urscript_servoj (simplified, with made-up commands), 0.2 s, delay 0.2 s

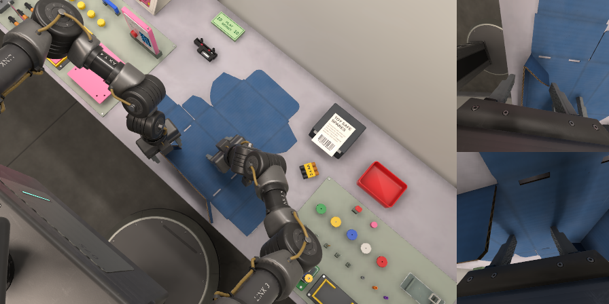R joints 44 13 -82 64 -40 -12 36, 484 6 18, 8 53 -84, -99 13 -1, 70. L joints 64 21 -111 102 -56 -27 61, 375 111 75, -1 -14 -99, 97 -24 3, 70. Torso joints 932. Base. Camera 244 -231 1222, 20 17 -97, 62 -79 -1
right: servoj([0.7745, 0.2287, -1.4336, 1.1226, -0.6913, -0.2146, 0.6368])
right: rq_move(94)
left: servoj([1.1242, 0.3661, -1.9378, 1.7743, -0.9742, -0.4702, 1.0566])
left: rq_move(92)
set_torso([0.932])
set_base([0.000, 0.000, 0.0000])

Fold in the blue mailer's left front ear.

right: servoj([0.7579, 0.2100, -1.4472, 1.0878, -0.6509, -0.2232, 0.6105])
right: rq_move(93)
left: servoj([1.2708, 0.3614, -1.9766, 1.6699, -0.9697, -0.2808, 0.4813])
set_torso([0.931])
